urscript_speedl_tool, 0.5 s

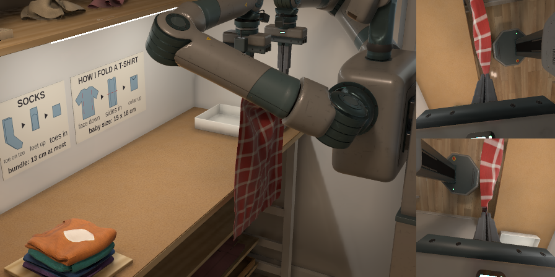R 241 540 1865, 0 100 -1, -87 0 50, 3. L 104 508 1627, 0 100 0, 87 0 -50, 1. Base. Camera 892, 0 37 93, 100 1 0

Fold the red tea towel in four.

speedl(in_tool([-0.001, 0.013, 0.156, -0.02, -0.01, 0.00]), a=5) # right
rq_move(255) # right
speedl(in_tool([0.000, -0.015, 0.154, 0.02, 0.00, 0.02]), a=5) # left
rq_move(254) # left
set_base([0.000, 0.000, 0.000])
